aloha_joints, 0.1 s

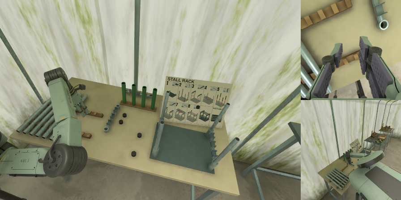R joints 78 109 -62 126 -70 101 62, 585 -79 140, 15 -14 -98, -14 -98 12, 31. Torso joints 569. Base. Camera 253 -612 781, 67 27 -70, 45 -89 9
[1.356, 1.903, -1.075, 2.204, -1.216, 1.769, 1.079, 0.26, 0.569, 0.000, 0.000, 0.000]

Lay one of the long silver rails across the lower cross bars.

[1.254, 1.888, -1.096, 2.234, -1.146, 1.743, 1.059, 0.26, 0.569, 0.000, 0.000, 0.000]
